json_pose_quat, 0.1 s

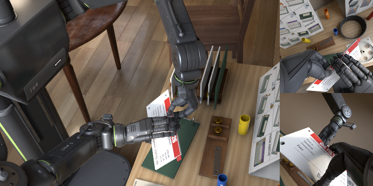R 509 4 171, 59 45 -68, 61 31 73, 81, tips 13 -18 99, 18 97 100, 3 95 102, -11 95 99, -24 88 85. L 520 42 216, -59 -34 -73, -63 -36 68, 5, tips 13 -31 104, 18 -50 106, 5 -48 105, -9 -36 47, -18 -35 43. Base. Camera 778 -466 915, -39 57 -72, 88 46 -12
{"right": {"position": [0.509, 0.004, 0.171], "rotation": [0.156, 0.455, 0.795, 0.370], "gripper": 0.081, "thumb": [0.013, -0.018, 0.099], "index": [0.018, 0.097, 0.100], "middle": [0.003, 0.095, 0.102], "ring": [-0.011, 0.095, 0.099], "little": [-0.024, 0.088, 0.085]}, "left": {"position": [0.520, 0.042, 0.216], "rotation": [0.317, 0.805, -0.466, -0.185], "gripper": 0.005, "thumb": [0.013, -0.031, 0.104], "index": [0.018, -0.050, 0.106], "middle": [0.005, -0.048, 0.105], "ring": [-0.009, -0.036, 0.047], "little": [-0.018, -0.035, 0.043]}, "base": [0.000, 0.000, 0.000]}

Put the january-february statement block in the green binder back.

{"right": {"rotation": [0.156, 0.455, 0.795, 0.369], "thumb": [0.012, -0.013, 0.100], "index": [0.018, 0.089, 0.103], "middle": [0.003, 0.092, 0.103], "ring": [-0.011, 0.094, 0.100]}, "left": {"gripper": 0.014, "thumb": [0.013, -0.026, 0.104], "index": [0.019, -0.054, 0.105], "middle": [0.005, -0.053, 0.105], "ring": [-0.009, -0.035, 0.050], "little": [-0.018, -0.034, 0.046]}}
